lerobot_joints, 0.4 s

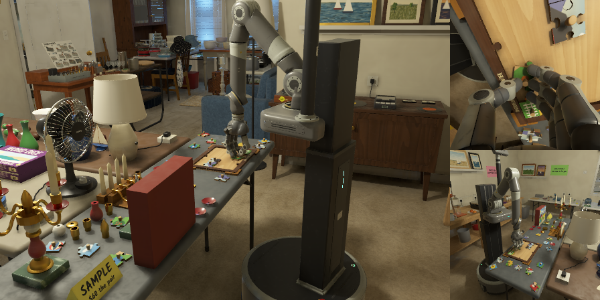R joints -5 38 -4 139 36 5 -34, 391 5 37, 0 0 -100, 100 -5 0, 9, tips 0 -17 175, 30 12 177, 0 16 177, -30 14 177. Torso joints 779. Base. Camera -743 1473 722, 60 -72 -34, -77 -63 -2
{"j1.pos": -4.8, "j2.pos": 38.3, "j3.pos": -4.0, "j4.pos": 138.7, "j5.pos": 35.9, "j6.pos": 4.8, "j7.pos": -33.9, "grip.pos": 6, "thumb_x.pos": 0.0, "thumb_y.pos": -16.8, "thumb_z.pos": 174.8, "index_x.pos": 30.3, "index_y.pos": 12.2, "index_z.pos": 177.1, "middle_x.pos": 0.0, "middle_y.pos": 15.8, "middle_z.pos": 177.4, "ring_x.pos": -30.3, "ring_y.pos": 13.6, "ring_z.pos": 177.3, "t1.pos": 779.1, "forward.pos": 0.0, "left.pos": 0.0, "turn_left.pos": 0.0}

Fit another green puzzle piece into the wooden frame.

{"j1.pos": -8.6, "j2.pos": 33.4, "j3.pos": -8.7, "j4.pos": 140.0, "j5.pos": 31.8, "j6.pos": 9.9, "j7.pos": -35.4, "grip.pos": 4, "thumb_x.pos": 0.0, "thumb_y.pos": -15.9, "thumb_z.pos": 174.6, "index_x.pos": 30.3, "index_y.pos": 12.0, "index_z.pos": 177.2, "middle_x.pos": 0.0, "middle_y.pos": 14.3, "middle_z.pos": 177.0, "ring_x.pos": -30.3, "ring_y.pos": 13.5, "ring_z.pos": 177.3, "t1.pos": 779.2, "forward.pos": 0.0, "left.pos": 0.0, "turn_left.pos": 0.0}
